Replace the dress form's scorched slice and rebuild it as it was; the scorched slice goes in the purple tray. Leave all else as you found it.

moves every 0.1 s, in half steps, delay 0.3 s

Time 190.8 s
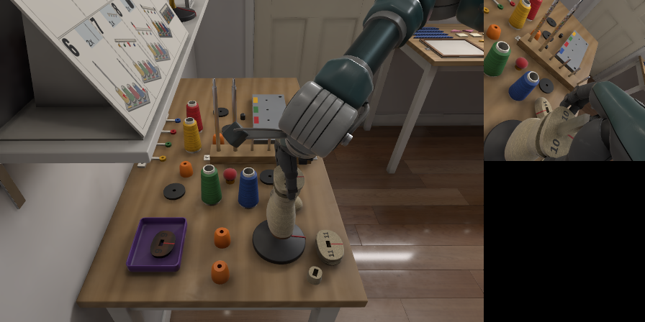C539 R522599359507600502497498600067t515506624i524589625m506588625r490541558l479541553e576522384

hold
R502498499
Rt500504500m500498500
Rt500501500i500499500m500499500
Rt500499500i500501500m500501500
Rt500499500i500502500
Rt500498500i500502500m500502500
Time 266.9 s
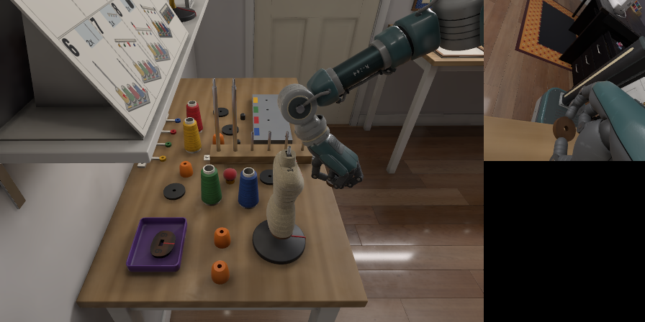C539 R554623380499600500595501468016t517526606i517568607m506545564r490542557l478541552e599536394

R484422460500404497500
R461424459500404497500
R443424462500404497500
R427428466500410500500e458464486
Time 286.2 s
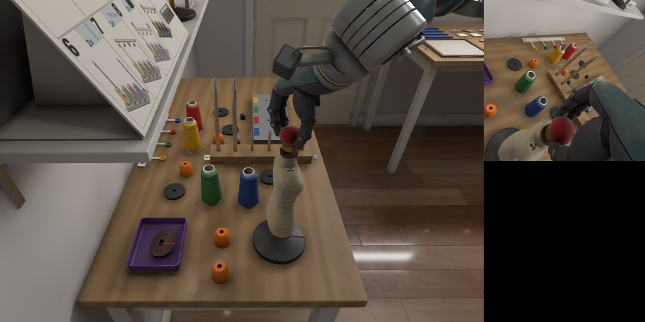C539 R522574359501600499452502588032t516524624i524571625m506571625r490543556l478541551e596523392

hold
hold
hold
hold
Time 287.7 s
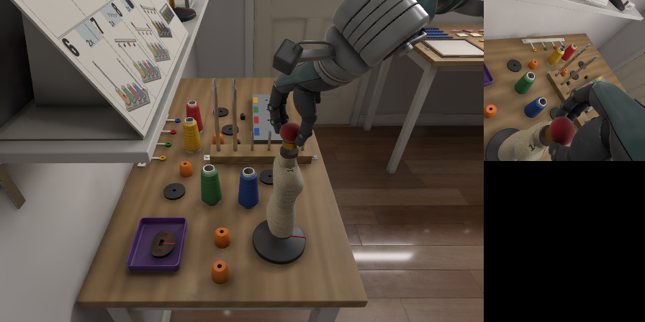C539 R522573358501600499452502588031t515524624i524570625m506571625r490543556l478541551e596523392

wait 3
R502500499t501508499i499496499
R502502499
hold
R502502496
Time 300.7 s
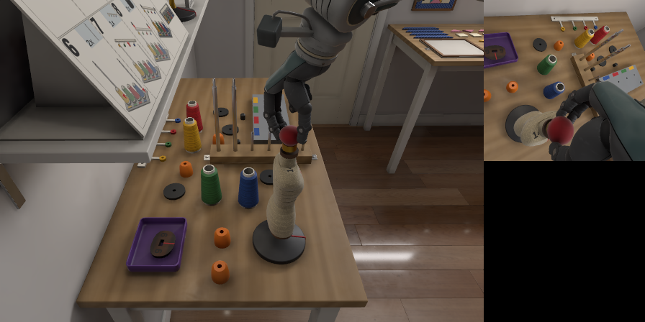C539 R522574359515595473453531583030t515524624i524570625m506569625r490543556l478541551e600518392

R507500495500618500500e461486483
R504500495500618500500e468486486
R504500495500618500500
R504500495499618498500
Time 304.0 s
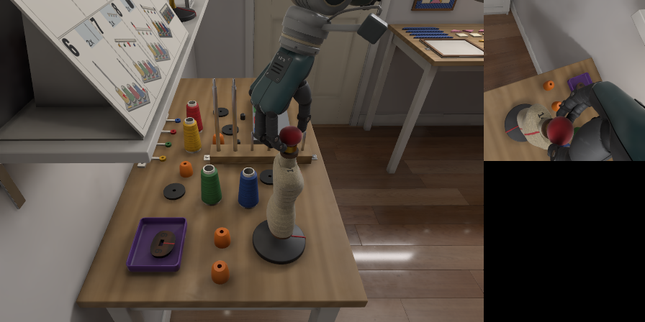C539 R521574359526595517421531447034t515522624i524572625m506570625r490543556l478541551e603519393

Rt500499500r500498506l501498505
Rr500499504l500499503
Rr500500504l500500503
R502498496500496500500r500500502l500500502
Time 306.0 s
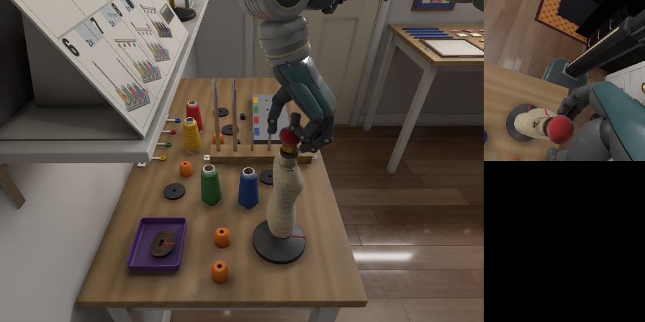C539 R521574358470595507593531479044t515517624i524576625m507577625r490540566l479539560e585516387

R501498502502382499500e516500506
R498498501502384499500
R498498501500384500500
R498498501500382500500
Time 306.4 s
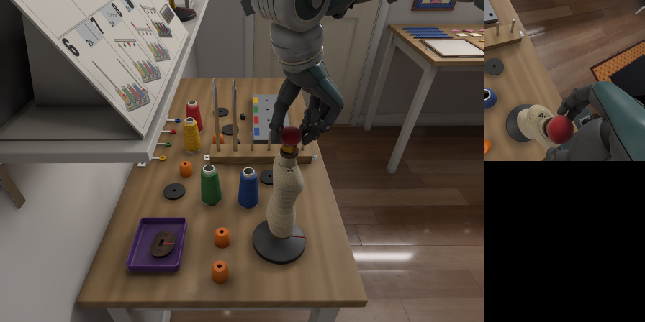C539 R522574358474595482578531554044t515517624i524576625m507577625r490540566l479539560e586516388

R499498498500382500500e540512516
R498498497502382499500
R498498497502382499500
R498500497502384499500
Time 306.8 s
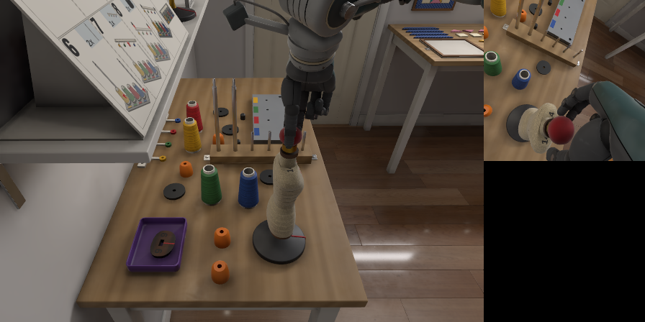C539 R522574359495595469514531594044t515517624i524576625m507577625r490540566l479539560e592518390

R498500497500384500500
R499500496500382500500e535514507
R499498496500382500500
R498496494501384502500
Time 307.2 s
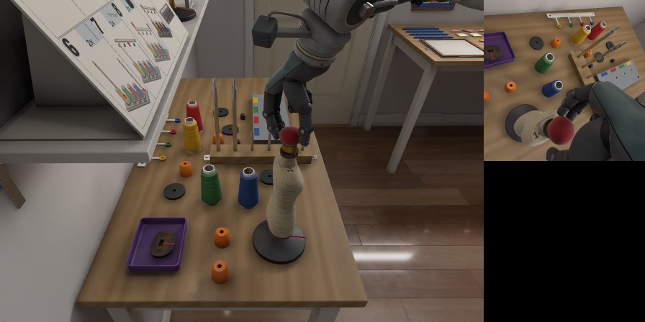C539 R522574359520595476441531574044t515517624i524576625m507577625r490540566l479539560e599521393

R499498496500398500500
R501500494500414500500
R502500496500446500500
hold
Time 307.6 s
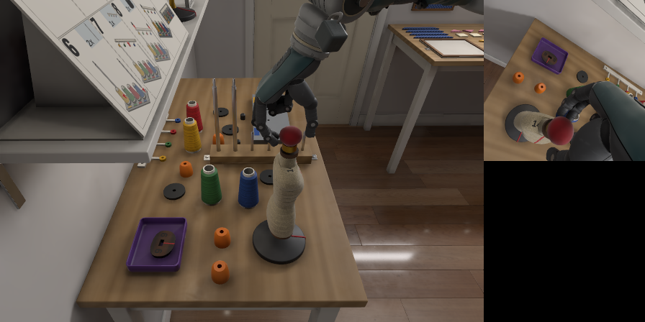C539 R522574359531595498405531508044t515517624i524576625m507577625r490540566l479539560e604524394

hold
hold
hold
hold
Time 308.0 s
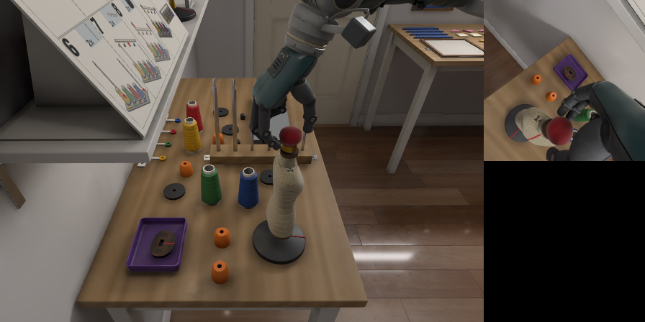C539 R521574359530595507408531477044t515517624i524576625m507577625r490540566l479539560e604525394

R502500499
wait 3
Rt500505500i500496500m500495500
hold
Rt500505500i500496500m500495500
Rt500505500i500496500m500495500
Ri500496500m500495500
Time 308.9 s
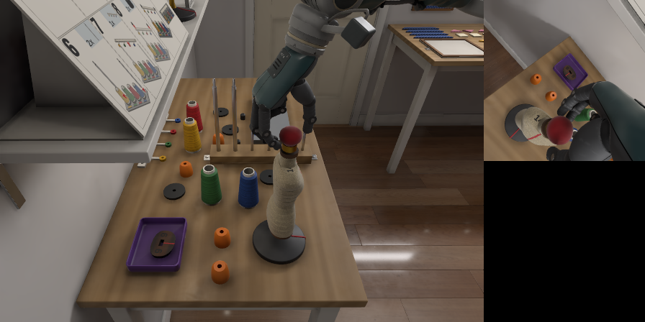C539 R521574359530595507408531478040t515519625i524574625m507574625r490540566l479539560e604525394

Rt499500500i500501500m500495500
Rt500505499i499498500m500498499
Rt501511497i499495499m500496498r500500497l501501498
Rt501515497i499493499m500495498
Rt501513497i499494499r500500497l501500497
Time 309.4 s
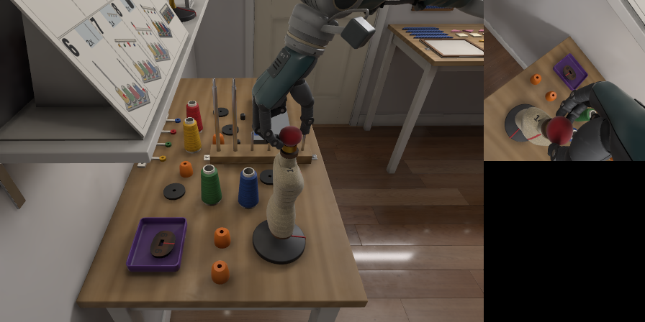C539 R521574359530595507408531478033t515522625i524572625m507569626r490540566l479539560e604525394

Rt501513497i499493499m499493498r500500497l500500497
Rt501513497r500500497
Rt501514497r500500497l500500498
Rm500493498r500500497l500501498
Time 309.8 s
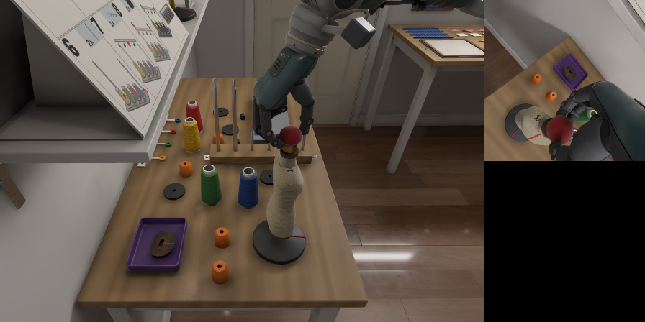C539 R522574359530595507408531478030t515525624i524571625m507569625r490540563l479539557e605525394

Ri499493498l500501498
Rt502515496r500501497l500501498
R502498496501514502500i499492498l500501498
R503500498501544502500m500493497
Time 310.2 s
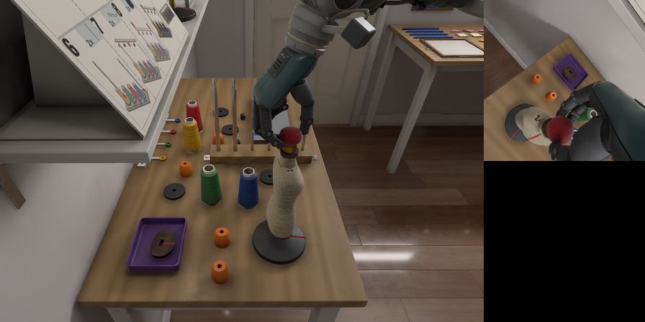C539 R522574359530595507408531478030t515525624i524571625m506569625r490540559l479540554e605525394

R503500500500576500500r499501499l500501499
R503500500500600500500e496488498
R504500499500612500500
R504498499501616502500r500501499
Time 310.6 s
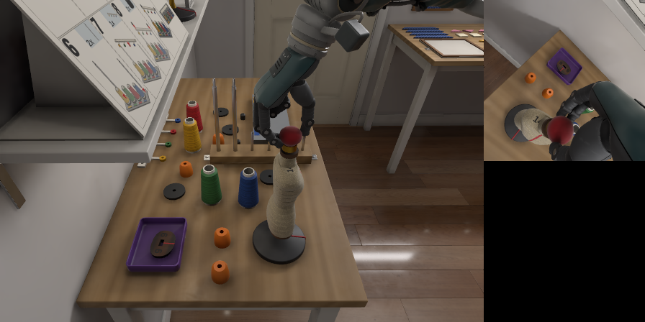C539 R522574359531595501405531496030t515525624i523570625m506569625r491541557l478541552e605525394

R504498499501618502500
R506498498501618502500e466480490
R505498497500618500500
R505498497500618500500
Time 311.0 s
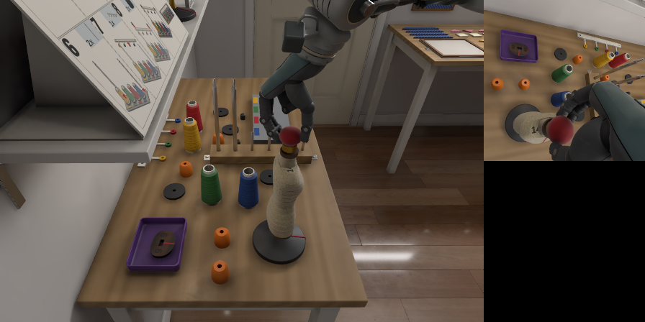C539 R522574359523595479430531564030t514525624i523570625m506569625r490542556l478542551e603523394

R505498497500618500500e457482484
R507498495500618500500
R504498495500618500500
R504498495500618500500e469490488
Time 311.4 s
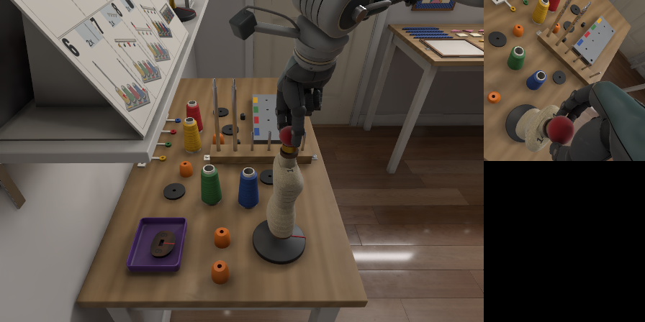C539 R522574359500595469499531595030t514525624i523570625m506569625r490542556l478542551e595519391

R503498493500618500500
R503498493500620500500
R501500494500620500500e487500495
R501500494498618501500
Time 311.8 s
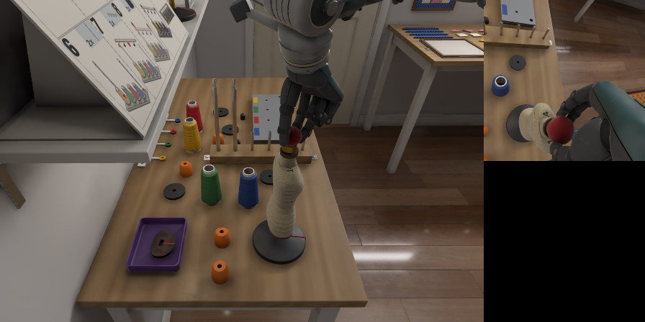C539 R522574358477595479569531565030t514525624i523570625m506569625r490542556l478542551e588517388

R501498494498618501500t504515497r500501500
R499500496498618501500e511504505
R497500495498618501500
R498500497498618501500
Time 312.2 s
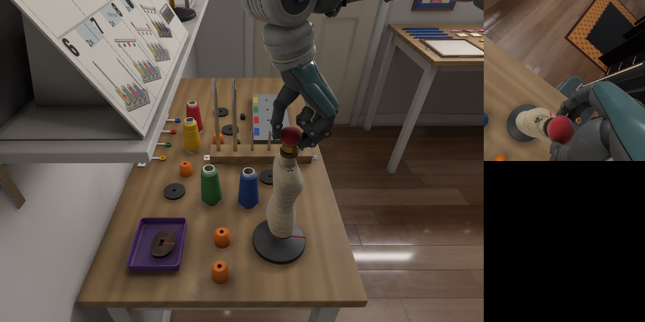C539 R521574358468595503595532493029t514525624i523570625m506569625r490542556l478542551e585516387

R498500497498618501500e531506512
R497500500498618501500
R497500500498618501500
R497500500500618503500
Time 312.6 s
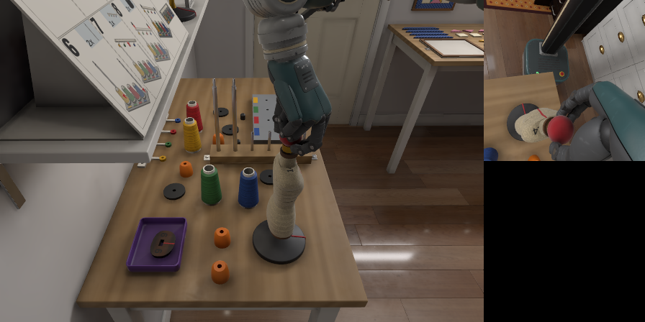C539 R521574358481595525559531426029t515525624i523570625m506569625r490543556l478542551e588517389

R498500501500618503500e546508514
R498498501498618504500
R498498501498612504500
R500498500500598503500
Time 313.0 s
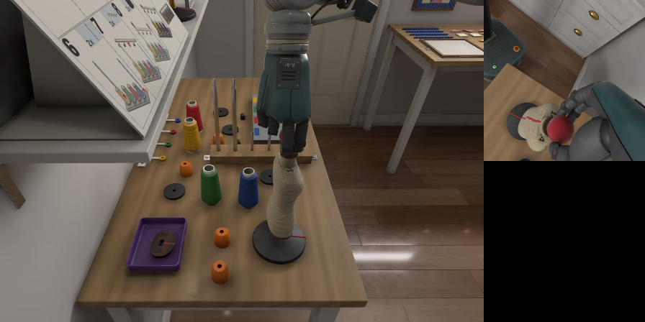C539 R521574359502595532496532405029t515525624i523570625m506569625r490543556l478542551e595518391

R502498499498572501500e522502504
R502498499498538501500
hold
hold
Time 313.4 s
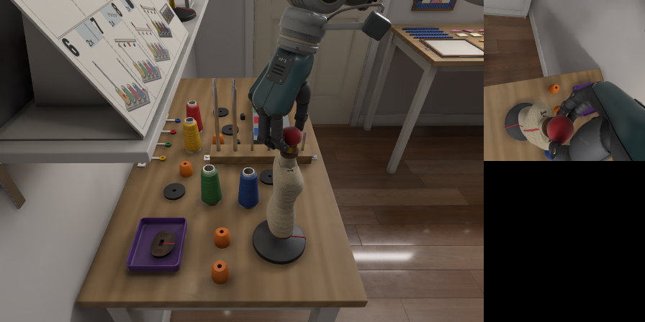C539 R521574359524595520427531440029t515525624i523571625m506569625r490543556l478542551e602520393

Rt502512497i499493498m500494498
Rt501504499i500497499m500498499
Rt500499500i500501500m500501500
Rt500499500i500501500m500501500
Rt500498500i500502500m500502500
Rt500498500i500502500m500502500
Rt500494500i500505500m500505500r500500501l500500501
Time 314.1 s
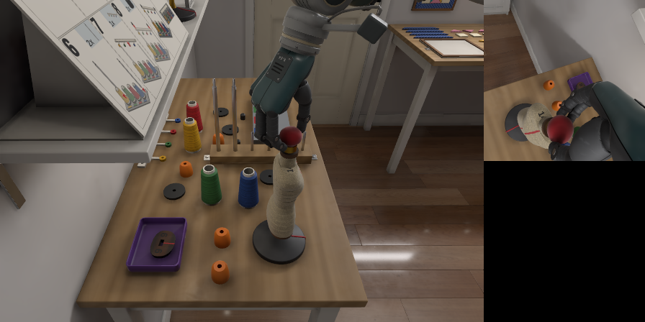C539 R521574359526595517421531447033t515524624i524572625m506570625r490543556l478542551e604519393

Rm500505500r500498503l501498503
Ri500502500r500497504l500499503
Rr500498507l501498505
hold
Rr500500504l500500503
R502500496500496500500r500500502l500500502
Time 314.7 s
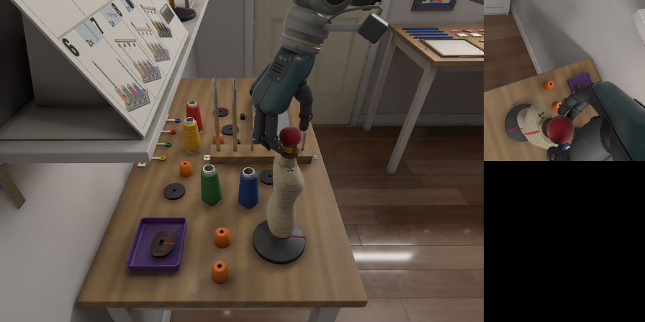C539 R521574359526595517421531447043t515518624i524577625m506576625r490542558l478541553e604519393

R502500496500470500500r500500502l500500502
R501500494502438499500
R503498493502410499500
R503498493502394499500e467490491
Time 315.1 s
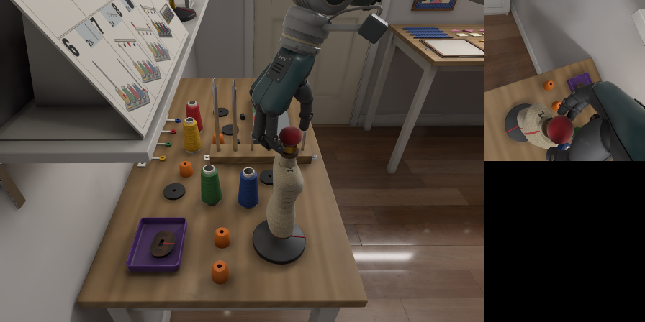C539 R521574359525595517421531446044t515517624i524577625m506576625r490540565l478540558e604520393

R505498494500384500500
R507498495500382500500
R507500495500382500500
R505498497500382500500e461492486
